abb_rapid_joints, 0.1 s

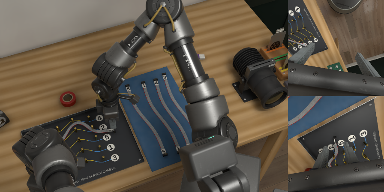R joints -40 136 29 128 -53 14 136, 415 -369 88, 0 0 -100, -39 92 0, 41. L joints 151 -11 -133 93 -26 56 -156, 456 -31 270, 0 0 -100, 0 100 0, 110. Torso joints 668. Camera 125 289 1203, 15 -57 -81, -97 -24 -1
T_ROB_R: MoveAbsJ [-39.7,135.5,28.7,127.8,-53.4,14.3,136.0], vmax, fine, tool0;
T_ROB_R: g_MoveTo 40.5;
T_ROB_L: MoveAbsJ [151.1,-10.7,-132.8,93.4,-26.2,56.4,-155.6], vmax, fine, tool0;
T_ROB_L: g_MoveTo 110.0;
Set_torso [668.1];

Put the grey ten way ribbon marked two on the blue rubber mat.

T_ROB_R: MoveAbsJ [-40.6,135.6,28.6,127.5,-53.1,13.8,136.6], vmax, fine, tool0;
